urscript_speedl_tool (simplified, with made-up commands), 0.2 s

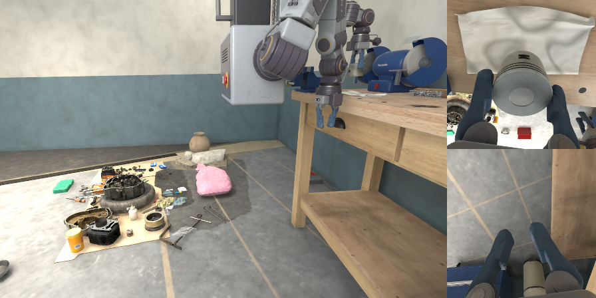R 331 154 749, 0 100 -1, 97 0 22, 20. L 561 -29 1043, 0 100 1, -4 1 -100, 63. Base. Camera 969, -1 30 95, 100 2 0

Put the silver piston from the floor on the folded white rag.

right: speedl(in_tool([0.000, 0.000, 0.000, 0.00, 0.00, 0.00]), a=5)
right: rq_move(183)
left: speedl(in_tool([0.026, 0.005, 0.153, 0.00, 0.00, 0.00]), a=5)
left: rq_move(96)
set_base([0.000, 0.000, 0.00])
